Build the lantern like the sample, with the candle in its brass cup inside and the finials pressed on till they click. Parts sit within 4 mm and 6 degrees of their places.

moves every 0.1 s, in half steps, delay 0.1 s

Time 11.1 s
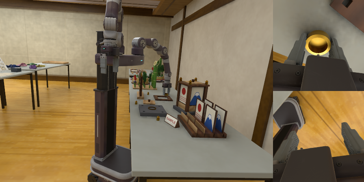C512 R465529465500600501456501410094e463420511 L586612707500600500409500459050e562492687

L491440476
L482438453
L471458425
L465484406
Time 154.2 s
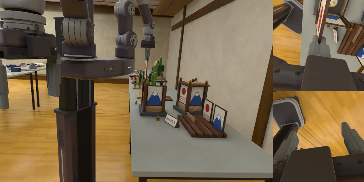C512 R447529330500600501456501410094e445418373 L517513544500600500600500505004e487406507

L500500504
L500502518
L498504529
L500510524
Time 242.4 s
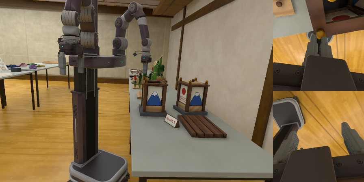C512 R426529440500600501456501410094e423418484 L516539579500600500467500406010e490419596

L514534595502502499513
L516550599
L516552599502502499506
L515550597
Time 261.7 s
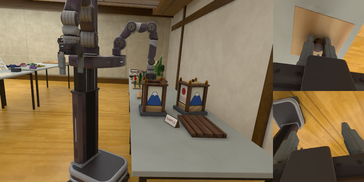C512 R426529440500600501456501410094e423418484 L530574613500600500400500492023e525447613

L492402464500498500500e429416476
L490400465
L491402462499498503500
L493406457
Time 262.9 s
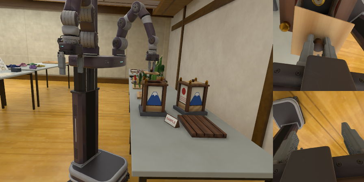C512 R426529440500600501456501410094e423418484 L529536570499600501401500486023e498420590

L518510478
L506502495
hold
hold
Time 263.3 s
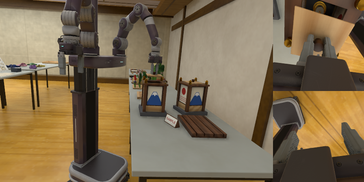C512 R426529440500600501456501410094e423418484 L533539564500600500401500485023e501424586

L502506486
L506514471500498500500
L505522478
L501528493
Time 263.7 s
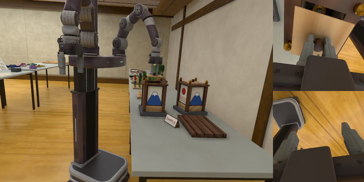C512 R426529440500600501456501410094e423418484 L534541560500600500401500485023e503426584

L500530500
L499526503
L498514505
L499504503
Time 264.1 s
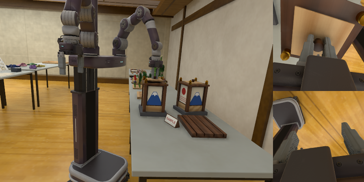C512 R426529440500600501456501410094e423418484 L534547559500600500401500485023e506430581

hold
hold
hold
L500502504
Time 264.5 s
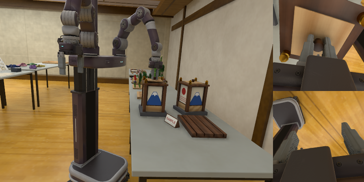C512 R426529440500600501456501410094e423418484 L534548559500600500401500485023e506430580

L500506504
L499508503
L497508504
L497508504
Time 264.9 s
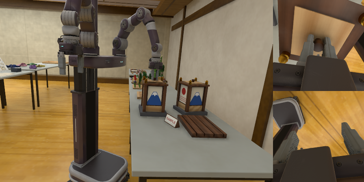C512 R426529440500600501456501410094e423418484 L534550559500600500401500485023e507431580

L499508503
hold
hold
hold
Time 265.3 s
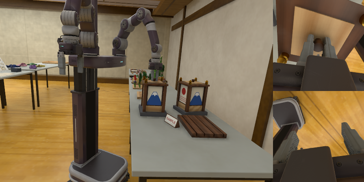C512 R426529440500600501456501410094e423418484 L534551559500600500401500485023e507432579

L501498502
hold
hold
hold
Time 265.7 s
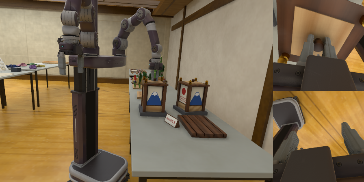C512 R426529440500600501456501410094e423418484 L534551559500600500401500485023e507432579

hold
L497500504500500500517
hold
hold
hold
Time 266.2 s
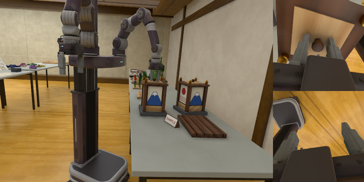C512 R426529440500600501456501410094e423418484 L534551559500600500401500485040e507432579

L500498504
hold
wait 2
L499476503
L501450506
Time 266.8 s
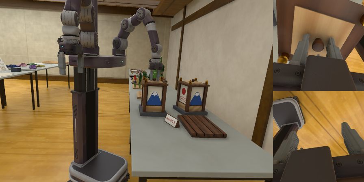C512 R426529440500600501456501410094e423418484 L534550559500600500401500485040e507432579

L511434519500498500500
L528432536500496500500
L548460555500492500500
L564492570500490500500
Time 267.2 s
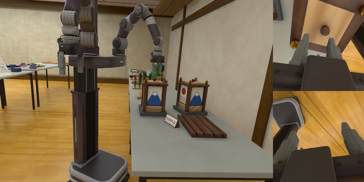C512 R426529440500600501456501410094e423418484 L539537564500600500402500482040e503424586

L572506574500490500500
L572510574500490500500
L571510575502490499500
L567514577502490499500
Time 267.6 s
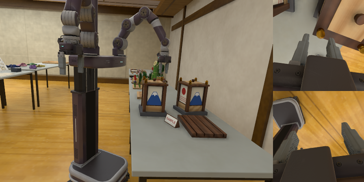C512 R426529440500600501456501410094e423418484 L554538579499600499403499475040e511427594

L567522577502490499500
L567532572502490499500
L564544570501490497500
L563550568501490497500
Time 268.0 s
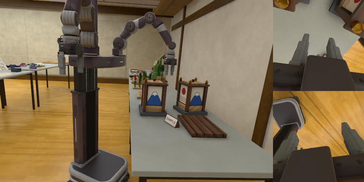C512 R426529440500600501456501410094e423418484 L569544595499600499405499467040e521434602

L560550567501492497500
L557548564501492497500
L547540553502492499500
L534528539502494499500
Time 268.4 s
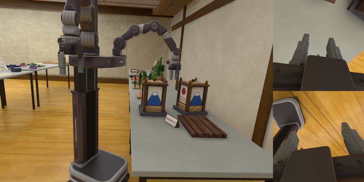C512 R426529440500600501456501410094e423418484 L582555608499600499408499461040e531447610

L517516523
hold
hold
hold
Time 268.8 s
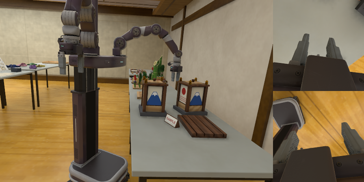C512 R426529440500600501456501410094e423418484 L585557612499600500409499460040e534453613

hold
hold
B503502500
B512507500
B525513500
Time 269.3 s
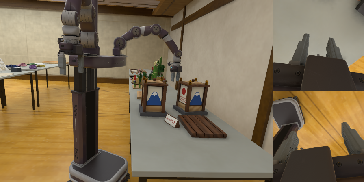C512 R426529440500600501456501410094e424418484 L585557612500600500409500460040e535453613

B537519500
B546524500
B550527500
B550527500
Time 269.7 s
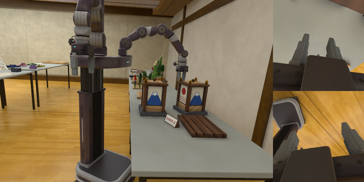C512 R443529441500600501456501410094e441418485 L602557612500600500409500460040e552453613

B547524500
L492494502499500498500 B540521500
B528515500
B516509500
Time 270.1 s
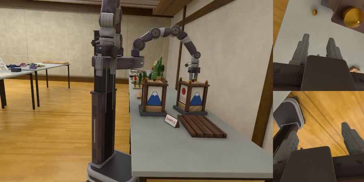C512 R468529442500600501456501410094e464418485 L627558613499600500409499460040e575452614

hold
hold
hold
hold
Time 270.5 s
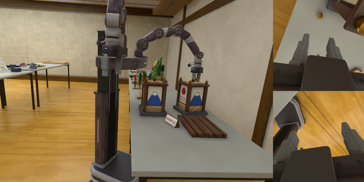C512 R471529442500600501456501410094e468418486 L630557613500600500409500460040e579452614

hold
hold
hold
L495496503
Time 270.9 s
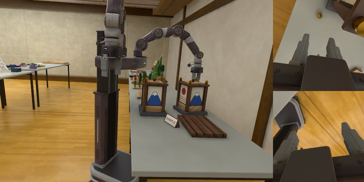C512 R472529442500600501456501410094e468418485 L631558613500600500409500460040e580453614

hold
hold
L498524501500500500504
L498550501
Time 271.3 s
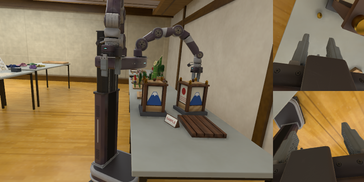C512 R471529442500600501456501410094e468418485 L630557613500600500409500460040e579452614

L496556502
L496548502
L496528502
hold
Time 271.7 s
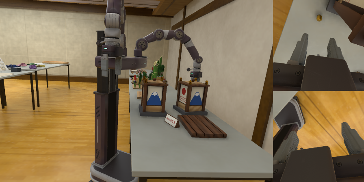C512 R471529442500600501456501410094e468418485 L630569613499600500409499460044e582461614

hold
hold
hold
hold
L497522499
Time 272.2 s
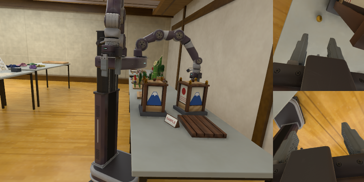C512 R471529442500600501456501410094e468418485 L630570613500600500409500460044e582461614

L497546495
L498568496
L500578500
L498584501
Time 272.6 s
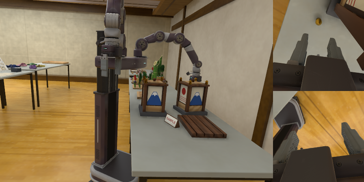C512 R471529442500600501456501410094e468418485 L630579612500600500409500460044e584469613

L498584501
L498578501
L498570501
L499560503
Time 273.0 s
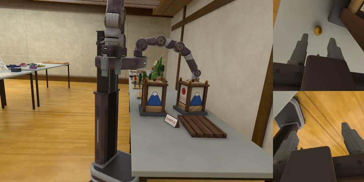C512 R471529442500600501456501410094e468418485 L630597612499600500409499460044e586486613

L499552503
L498544501
L498534501
L498520501
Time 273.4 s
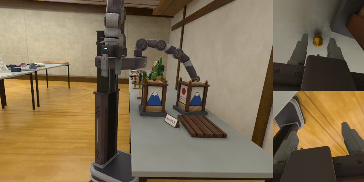C512 R471529442500600501456501410094e468418485 L630610612499600500409499460044e585499613

hold
hold
L498498501500500500460
L498498501500500500460
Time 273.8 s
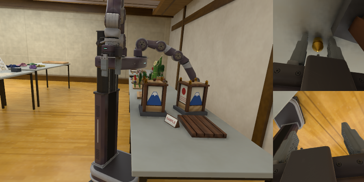C512 R471529442500600501456501410094e468418485 L629612612500600500409500460044e584502613

L498498501500500500470
hold
hold
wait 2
L499478503
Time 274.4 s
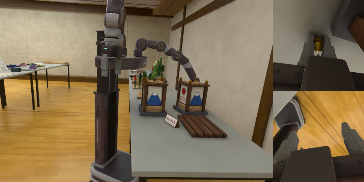C512 R471529442500600501456501410094e468418485 L629612612500600500409500460021e584502613

L499452503
L498428501
L497408499
L496392500
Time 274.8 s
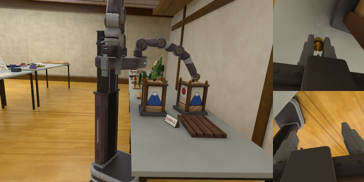C512 R471529442500600501456501410094e468418485 L630601612500600500409500460021e585492613

L496382502
L496380502
L493382499499504503500
L480384496500512500500
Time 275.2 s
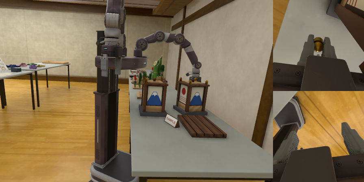C512 R471529442500600501456501410094e468418485 L629576612501600500408500460021e584468613

L467386491500520500500
L449396482501532502500
L434406472501544502500
L422424457499556503500
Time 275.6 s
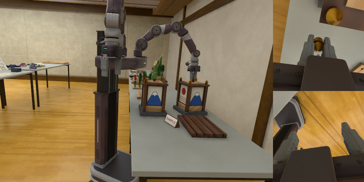C512 R471529442500600501456501410094e468418485 L623555610501600500403501474021e575446612

L415440445500564504500
L410454436501568502500
L410464430501570502500
L410478427499572503500
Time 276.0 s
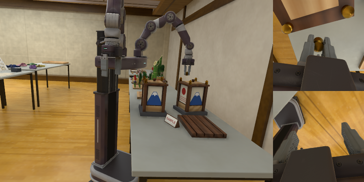C512 R471529442500600501456501410094e468418485 L603540596501600500404501526021e561430606

L411490423499574503500
L414498421499574503500
L415504418499576503500
L414510417498574501500
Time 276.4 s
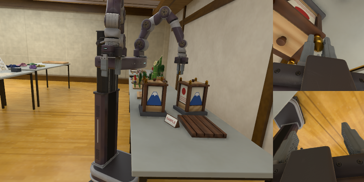C512 R471529442500600501456501410094e468418485 L584538579500600501432500573021e550423597

L416512416498574501500
L418514415498576501500
L418514415498574501500
L420514414499572503500
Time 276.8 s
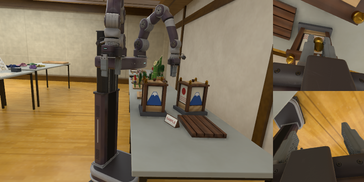C512 R471529441500600501456501410094e468418485 L566541560501600501482499598021e541423585

L426512418499570503500
L441510435496556502500
L456508454496540502500
L476504476498522501500
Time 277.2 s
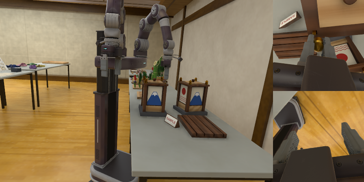C512 R471529441500600501456501410094e468418485 L552544544501600500527499596021e534426575

hold
hold
hold
L505512506
